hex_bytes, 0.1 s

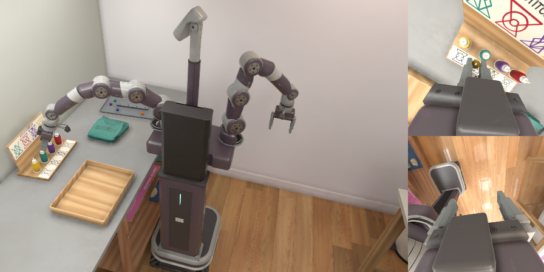R 474 1036 1379, 0 100 0, 97 0 -24, 94. L -746 1174 1293, -37 92 -11, -20 4 98, 19. Base. Camera 1316, 4 63 78, 100 -7 0

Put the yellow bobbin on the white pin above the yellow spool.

7FC7FE7FF80080080000089377A8557F48067B2DBE800800800
